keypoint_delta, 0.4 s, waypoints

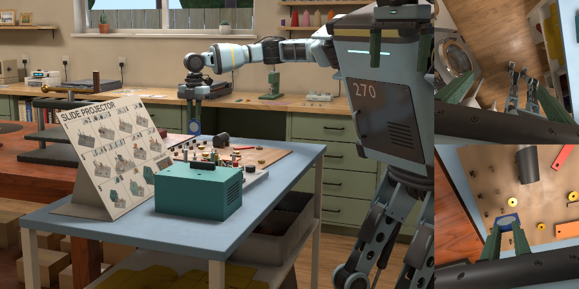R -87 349 2038, 0 100 0, 89 0 -46, 21. L 382 84 1167, 0 100 0, -56 0 83, 110. Base. Camera 1282, 0 22 98, 100 0 0

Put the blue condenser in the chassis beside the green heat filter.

R521470354520499490484499509 L500500500 B500500500
